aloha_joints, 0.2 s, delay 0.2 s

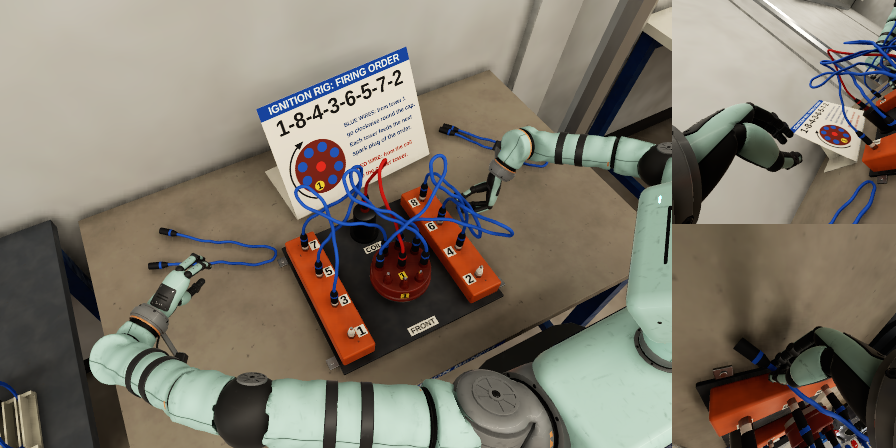R joints 68 48 -75 70 -75 71 -43, 553 -122 39, 36 83 -42, -70 -5 -71, 2, tips 13 30 106, 20 44 106, 5 46 107. L joints 81 85 -120 49 -104 -101 -88, 524 513 240, 49 -57 -66, -40 52 -75, 22, tips 13 -22 105, 20 -57 105, 5 -57 105. Torso joints 259. Base. Camera 4 460 1052, 52 -22 -83, -43 -90 -3
[1.406, 1.487, -2.096, 0.849, -1.822, -1.758, -1.534, 0.27, 0.013, -0.022, 0.105, 0.020, -0.057, 0.105, 0.005, -0.057, 0.105, 1.188, 0.841, -1.306, 1.215, -1.317, 1.244, -0.753, 0.03, 0.013, 0.030, 0.106, 0.020, 0.044, 0.106, 0.005, 0.046, 0.107, 0.259, 0.000, 0.000, 0.000]

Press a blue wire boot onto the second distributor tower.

[1.407, 1.488, -2.096, 0.851, -1.823, -1.757, -1.535, 0.28, 0.013, -0.022, 0.105, 0.020, -0.057, 0.106, 0.005, -0.057, 0.105, 1.207, 0.912, -1.302, 1.282, -1.313, 1.274, -0.721, 0.00, 0.015, 0.055, 0.096, 0.017, 0.031, 0.101, 0.004, 0.034, 0.101, 0.259, 0.000, 0.000, 0.000]
